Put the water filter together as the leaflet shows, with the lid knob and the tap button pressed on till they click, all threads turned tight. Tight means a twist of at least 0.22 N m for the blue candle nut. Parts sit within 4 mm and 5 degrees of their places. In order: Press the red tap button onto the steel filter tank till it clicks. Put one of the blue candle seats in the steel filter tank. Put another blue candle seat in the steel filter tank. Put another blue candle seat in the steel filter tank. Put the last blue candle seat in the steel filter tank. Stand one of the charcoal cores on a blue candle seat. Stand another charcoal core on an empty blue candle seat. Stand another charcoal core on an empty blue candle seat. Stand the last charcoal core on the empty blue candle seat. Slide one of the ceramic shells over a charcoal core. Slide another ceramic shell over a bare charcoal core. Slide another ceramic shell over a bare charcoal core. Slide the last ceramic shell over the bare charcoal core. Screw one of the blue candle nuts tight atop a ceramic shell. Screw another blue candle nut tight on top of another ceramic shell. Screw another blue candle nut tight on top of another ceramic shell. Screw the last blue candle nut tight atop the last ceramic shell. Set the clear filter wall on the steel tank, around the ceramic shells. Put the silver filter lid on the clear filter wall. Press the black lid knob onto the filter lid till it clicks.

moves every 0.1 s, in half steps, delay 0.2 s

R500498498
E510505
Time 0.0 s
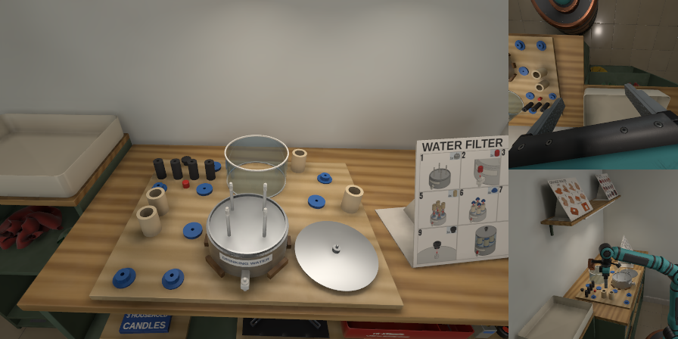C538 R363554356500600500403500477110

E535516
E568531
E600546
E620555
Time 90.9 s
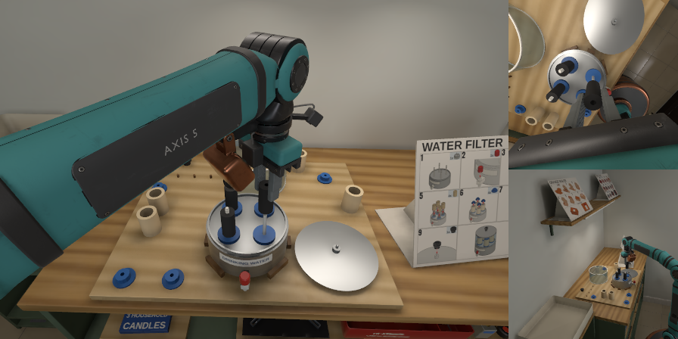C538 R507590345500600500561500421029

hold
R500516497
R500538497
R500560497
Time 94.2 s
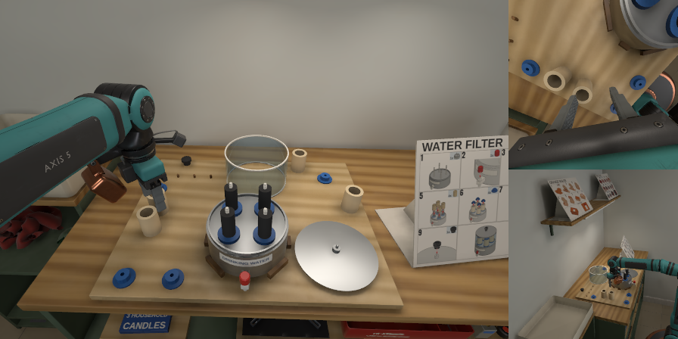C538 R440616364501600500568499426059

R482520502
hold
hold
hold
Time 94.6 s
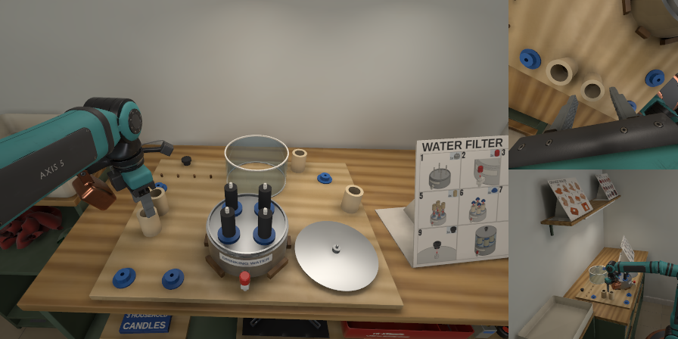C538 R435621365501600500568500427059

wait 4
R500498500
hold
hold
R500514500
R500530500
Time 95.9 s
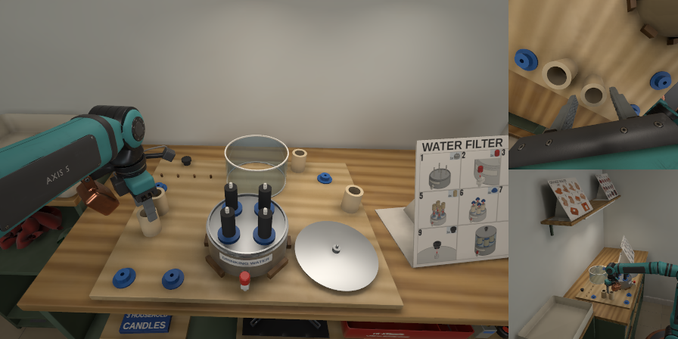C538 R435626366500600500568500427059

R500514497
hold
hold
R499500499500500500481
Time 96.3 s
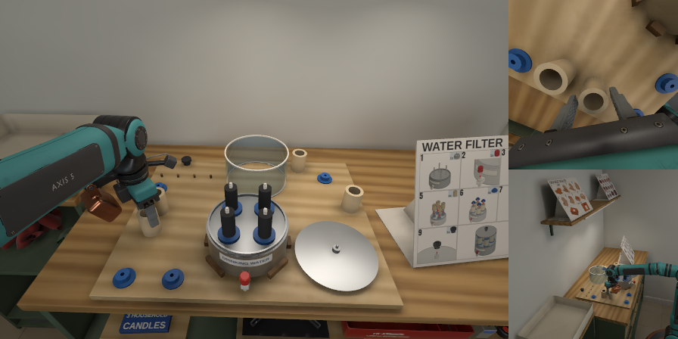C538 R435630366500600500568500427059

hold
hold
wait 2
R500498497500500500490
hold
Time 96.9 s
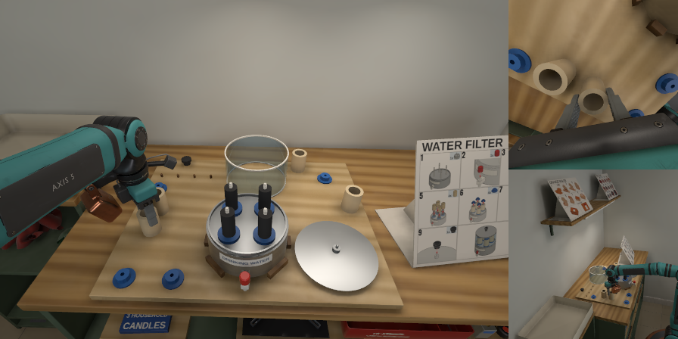C538 R435630366500600500568500427046

hold
R503474497
R508448494500502500500
R532420486500510500500
R559406475500520500500
R583400468500528500500
R596398461500532500500
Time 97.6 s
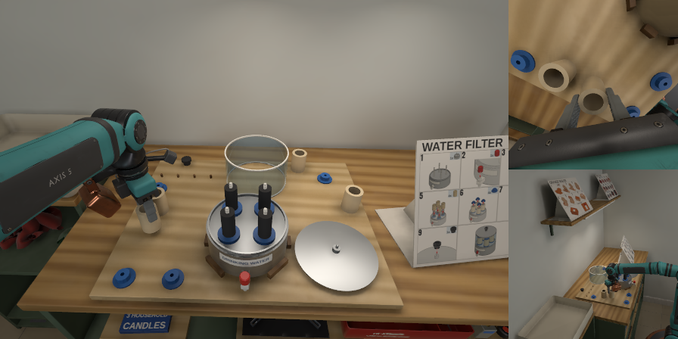C538 R437623365500600500566500425046

R603400459500534500500
R605402457500534500500
R606402459501536498500
R604402457499536497500
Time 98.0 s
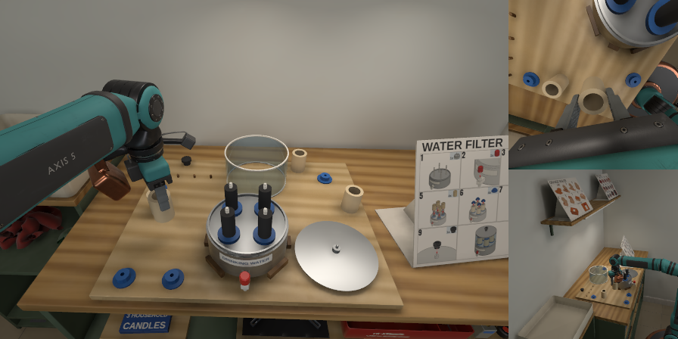C538 R450609360500600500555500416046

R606402458499536497500
R606406457498536499500
R611424456500536500500
R609450456501536498500
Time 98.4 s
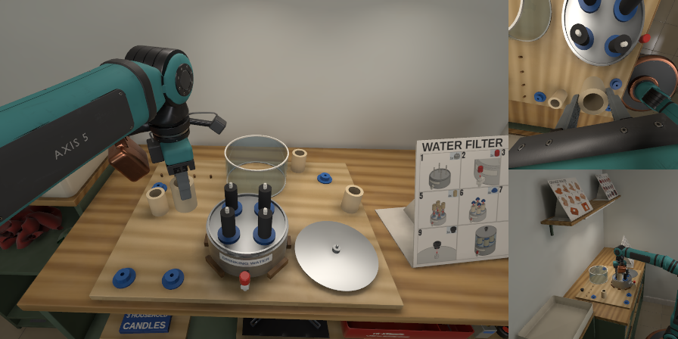C538 R469592353500600500535500407046

R590484462501530498500
R564510473499522498500
R536516483
hold
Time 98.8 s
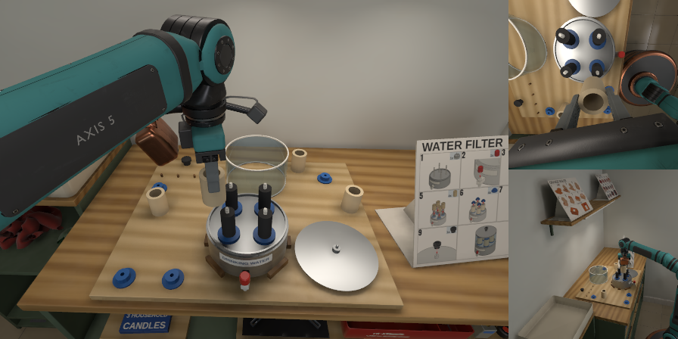C538 R485585347500600501518501402046

R505502495
hold
hold
R498508498
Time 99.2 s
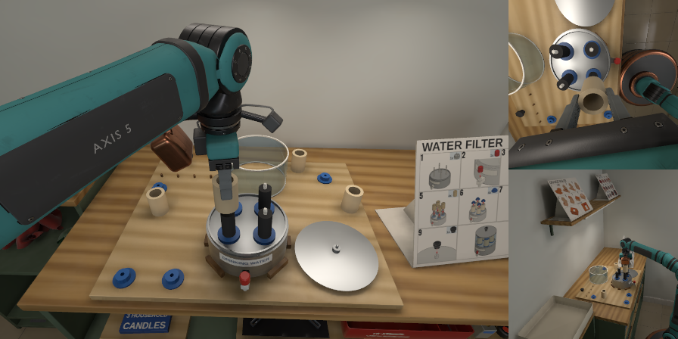C538 R488587346500600500514500401046

R498516500
R498522500
R498524498
R498520498
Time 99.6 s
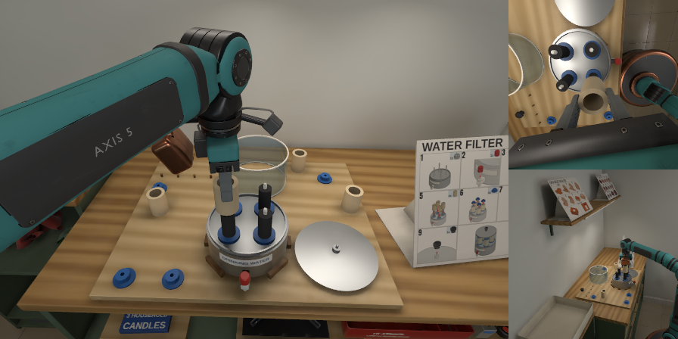C538 R488590346500600500514500401046

R498516498
R498510498
hold
hold
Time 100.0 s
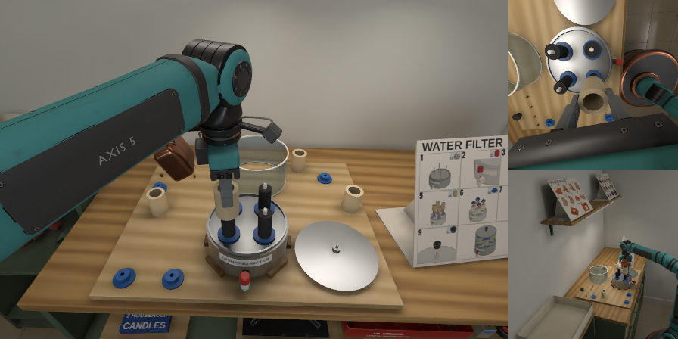C538 R488593346500600500514500401046

hold
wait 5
R496514497
R496530497
R498550498
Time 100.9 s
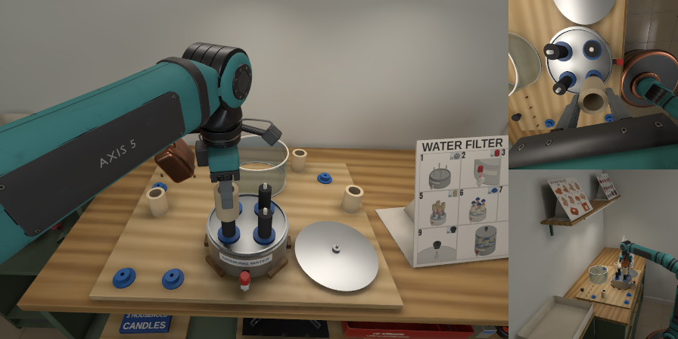C538 R488594346500600500514500401046

R498558498
R500558498
R498550498
R499538496
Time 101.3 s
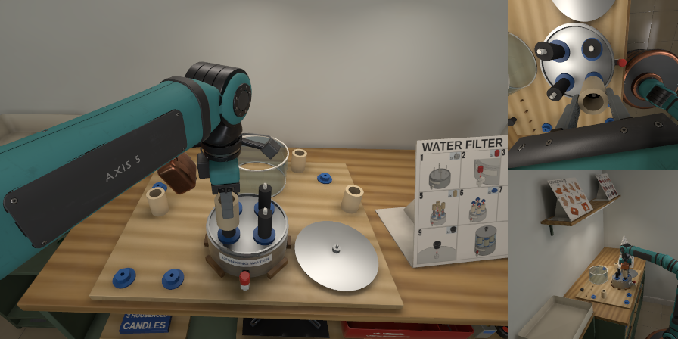C538 R488602346500600500514500401046

R498526498502500500514
R498514498
hold
hold
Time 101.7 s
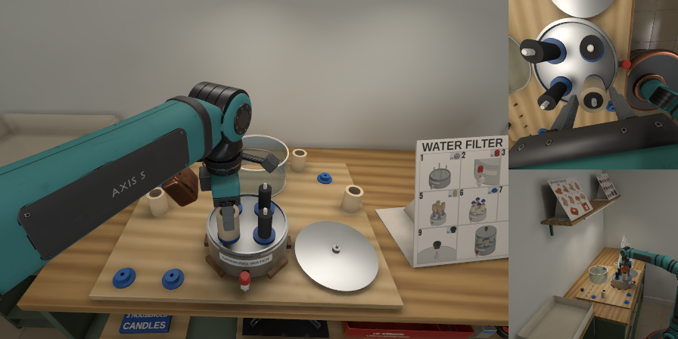C538 R488608346500600500514500401060

hold
hold
R498466498
R494436499
R476416515500502500500
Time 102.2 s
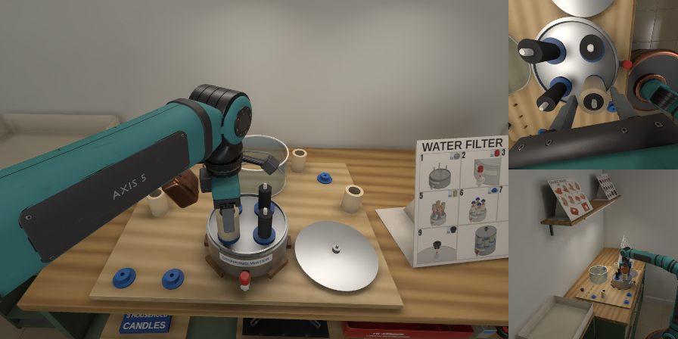C538 R488607346500600500514500401060

R449420531500506500500
R420454553500508500500
R400494567500510500500
R388528573500510500500
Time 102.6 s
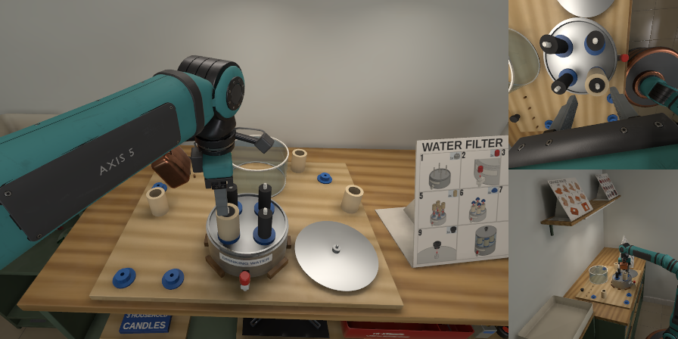C538 R482596350500600500512500401060

R385548576500510500500
R382556577500510500500
R384562577500510500500
R383562578502512502500
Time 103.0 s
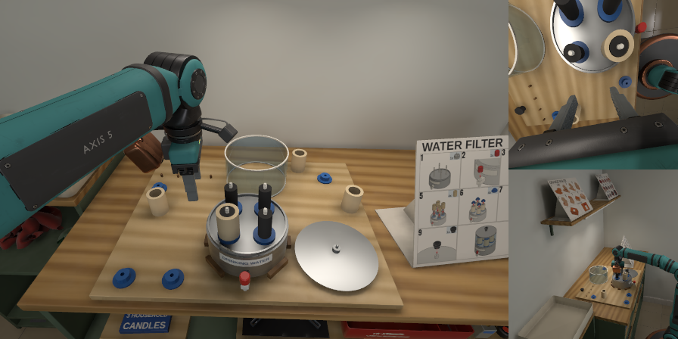C538 R465602362501600500507500400060

R384562576502512502500
R387560574502510502500
R395560570502510500500
R414556556
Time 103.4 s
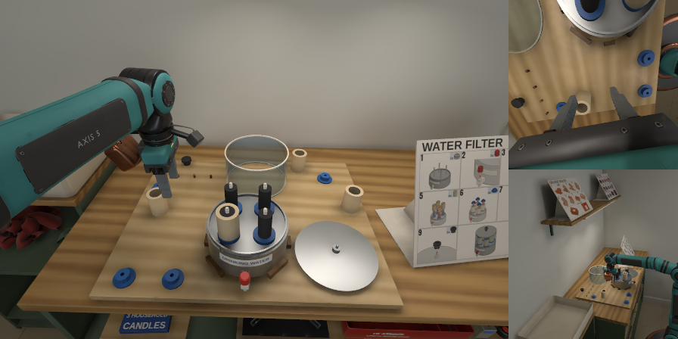C538 R447612375501600500500500400060

R438550541502506502500
R464534521
hold
R492506502500500500500
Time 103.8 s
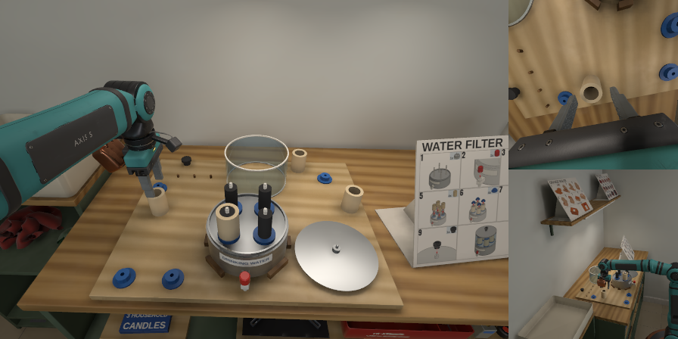C538 R436620382501600500497500400060

hold
R498498498
hold
R500500498
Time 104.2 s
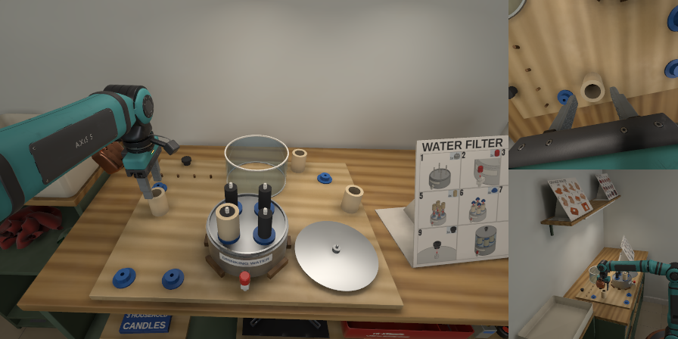C538 R435621383501600500497500400060

R500514498
R500530500
R500542500
R500542500
R500536498
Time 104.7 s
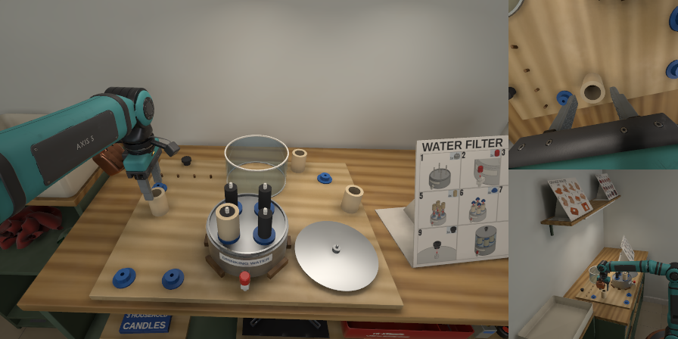C538 R435624383501600500497500400060

R500524498
R498514498
hold
hold
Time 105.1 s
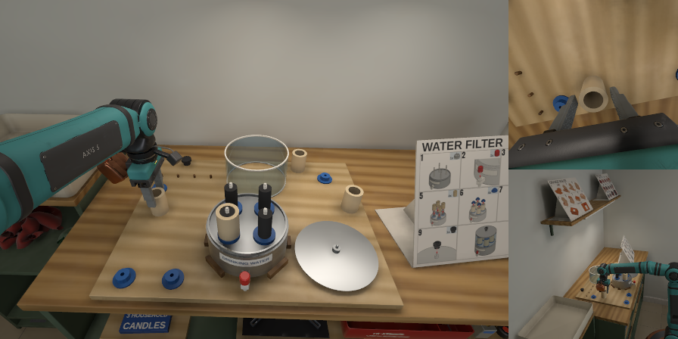C538 R435629383501600500497500400060

R500498498500500500480
hold
hold
hold
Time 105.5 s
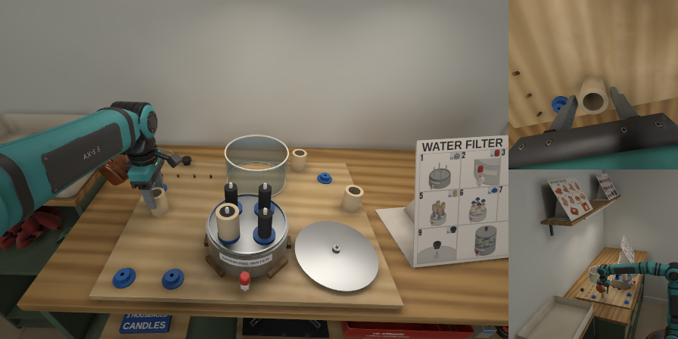C538 R435630383501600500497500400047

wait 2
R502474496500500500490
R508448494500502500500
R532420485500510500500
R557404478502518500500
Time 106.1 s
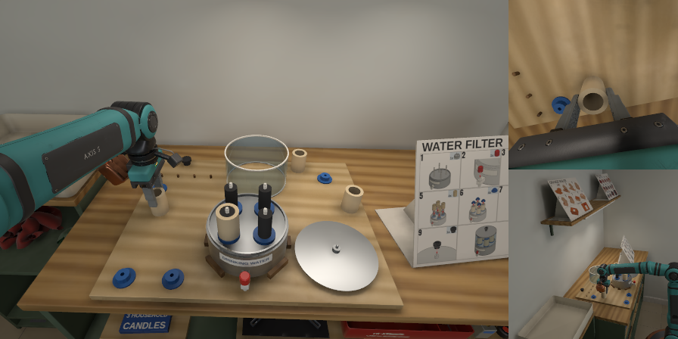C538 R435629383500600500497500400046

R583400468500524500500
R596400465500528500500
R603402463500528500500
R604400463500530498500
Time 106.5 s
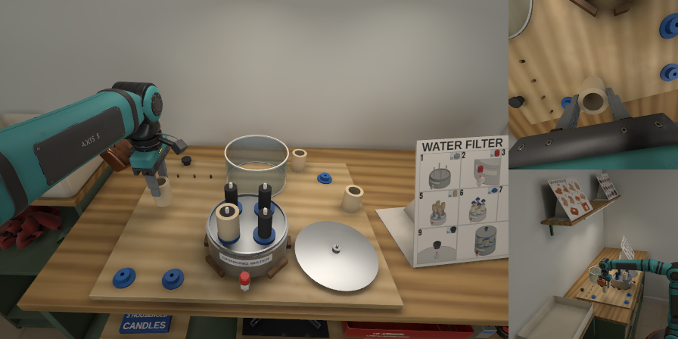C538 R444615380500600500488500401046

R605400460500530498500
R604400460500530498500
R605402459499530498500
R605406461500530500500
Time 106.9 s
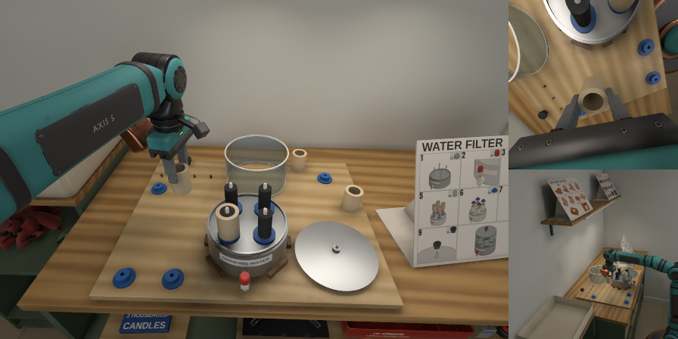C538 R461600374500600500472500404046

R608426459500532500500
R609450460500532500500
R590484466499526498500
R563510474499518498500
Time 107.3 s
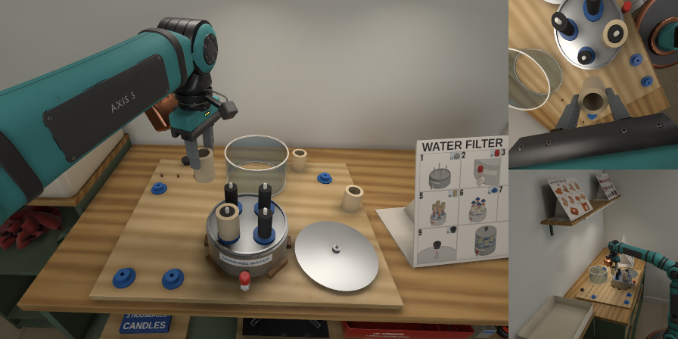C538 R478586369499600500456500410046

R535516485
hold
hold
hold
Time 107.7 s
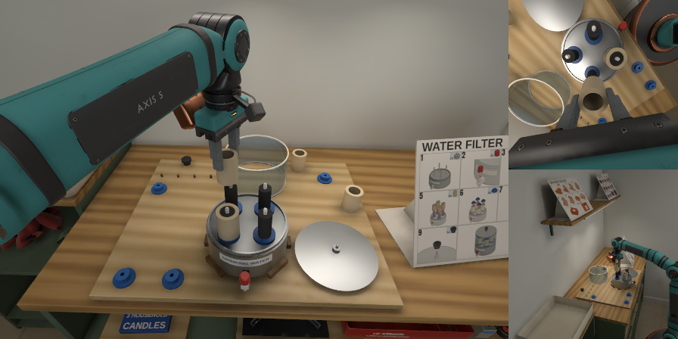C538 R488587365500600500448500415046

hold
R498508497
R499516498
R497524499
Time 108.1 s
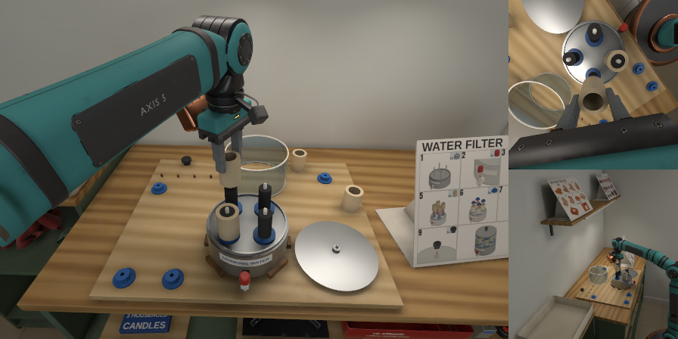C538 R488588365500600500447500415046

R497524499
R498520497
R498516497
hold
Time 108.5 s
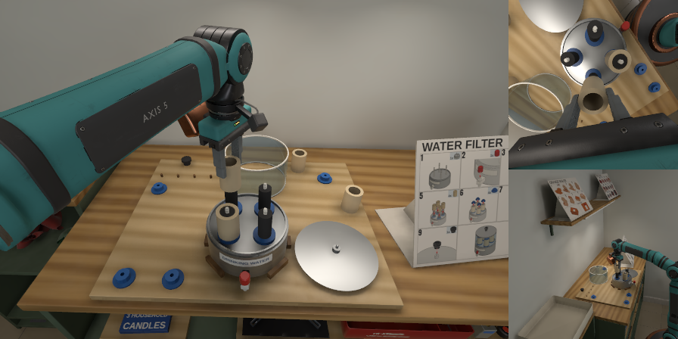C538 R488592365500600500447500415046

hold
hold
hold
R498514497
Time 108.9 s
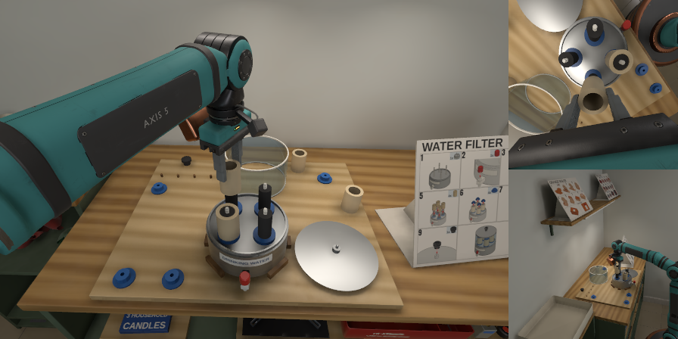C538 R488593365500600500447500415046

R499532498
R499550498
R499558498
R498556497
R498550497
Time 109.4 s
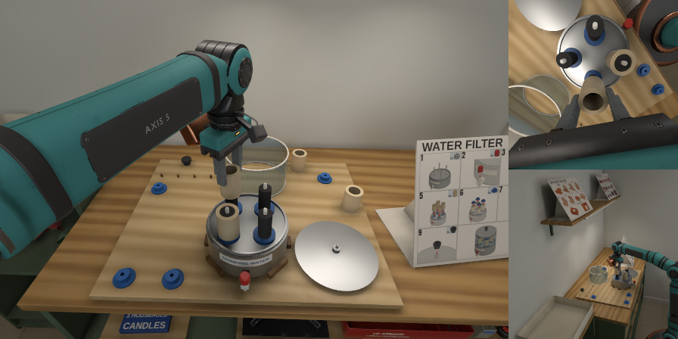C538 R488599365500600500447500415046

R498538497
R498526497500500500514
R499514498
hold
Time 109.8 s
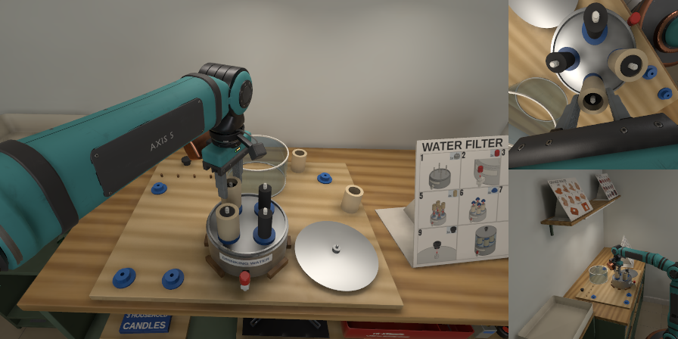C538 R488607365500600500447500415046

hold
hold
hold
R498468497
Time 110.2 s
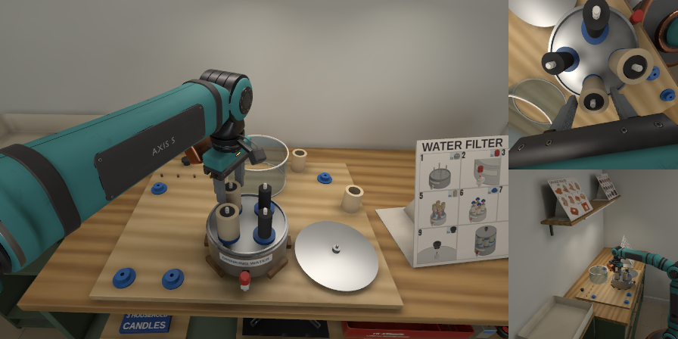C538 R488608365500600500447500415060

R500436500
R509408511502502499500
R522400529
R545424557500506500500
R565458585500506500500
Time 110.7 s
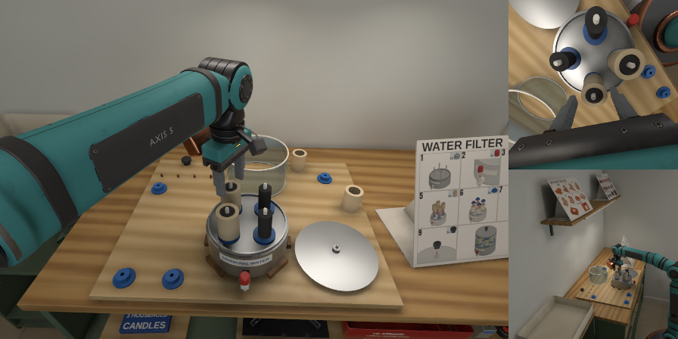C538 R489599366500600500447500415060

R580490603500508500500
R585510612500508500500
R586520611500508500500
R585524611500510500500
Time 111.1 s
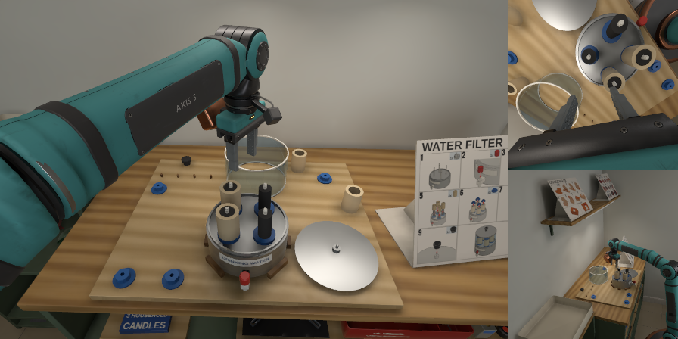C538 R499593379500600500444500417060

R588526612502510499500
R587526612502508499500
R586526613502508499500
R586526613500508500500
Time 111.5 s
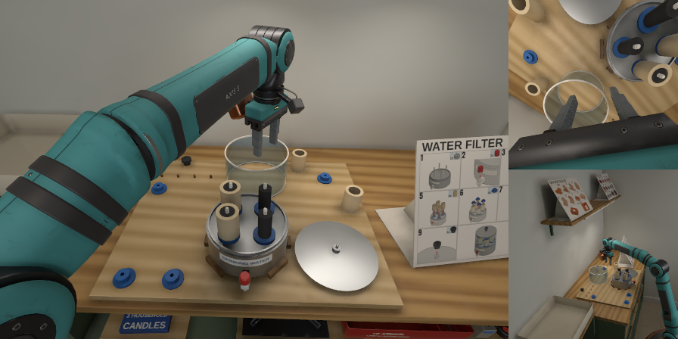C538 R512596397500600500440500420060

R587526612500508500500
R588528611500508500500
R585532609502508499500
R578540601500508497500
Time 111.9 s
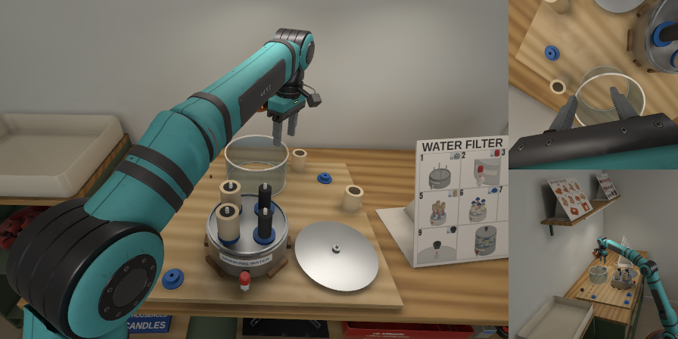C538 R526601415499600500437499423060

R559566576
R535588546
R514590519502502499500
R503574503
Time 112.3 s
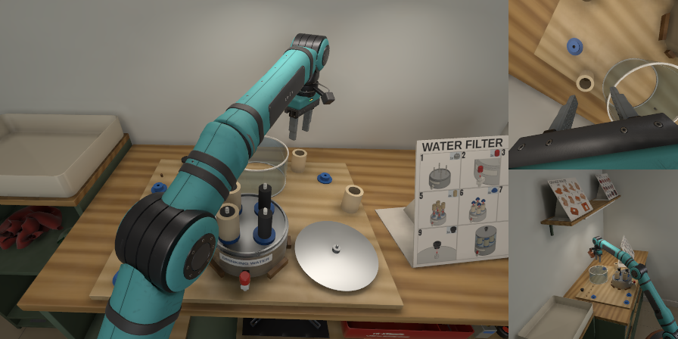C538 R538609430500600499434500425060

R500548500
hold
R499506499
hold
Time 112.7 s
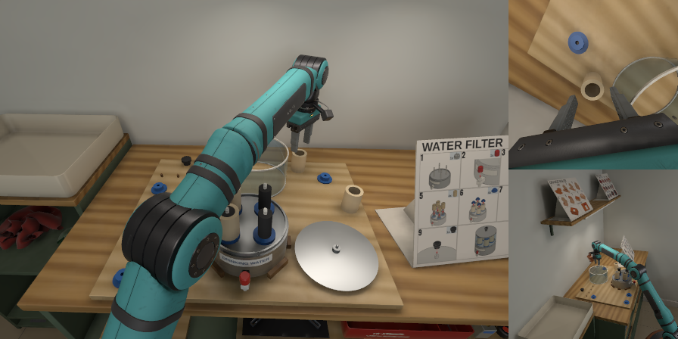C538 R539620432500600500433500426060

hold
R499514499
R499530499
R499542499
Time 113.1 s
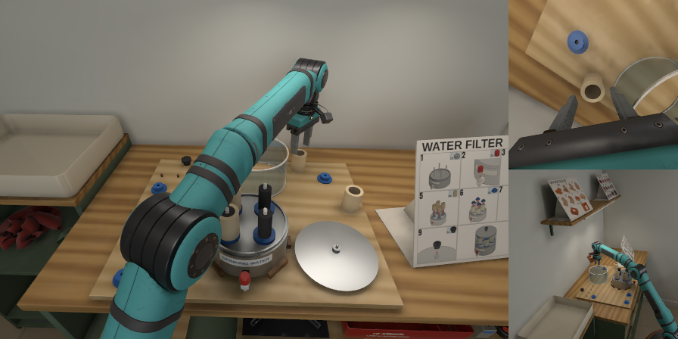C538 R539621432501600500433500426060

R499542499
R497534497
R499524499
hold
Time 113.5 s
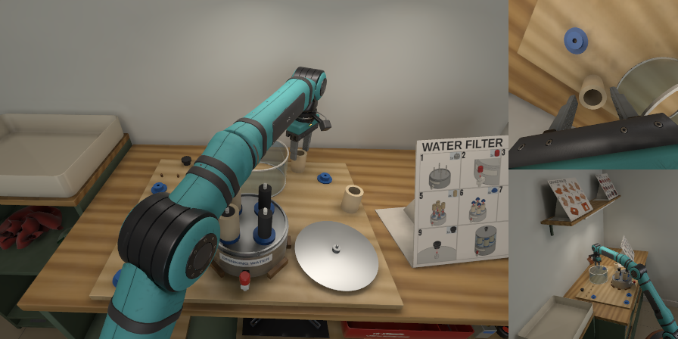C538 R539628432501600500433500426060

hold
hold
R499498496500500500480
hold
